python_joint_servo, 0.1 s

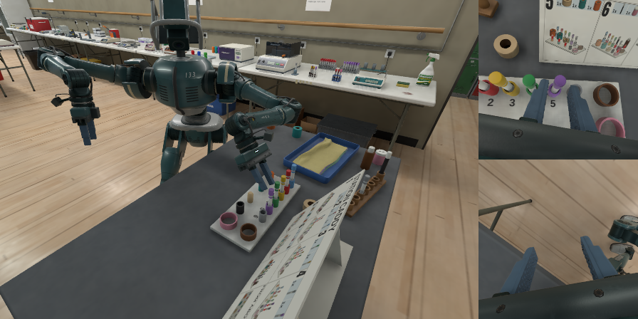R joints 127 57 -117 117 -79 80 -54, 427 -243 913, 18 0 -98, -92 -35 -17, 60. L joints 71 57 -68 101 41 -98 86, 545 404 860, 40 51 -77, 78 -63 -1, 27. Torso joints 256. Base. Camera 1140 371 1333, -83 -8 -55, -10 99 1
right.servo_j([2.216, 0.990, -2.045, 2.045, -1.377, 1.390, -0.950])
right.gripper.move(0.060)
left.servo_j([1.247, 1.001, -1.182, 1.765, 0.715, -1.716, 1.503])
left.gripper.move(0.027)
torso.move(0.256)
base.move(0.000, 0.000, 0.000)

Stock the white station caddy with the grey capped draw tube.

left.servo_j([1.268, 1.005, -1.166, 1.765, 0.729, -1.737, 1.480])
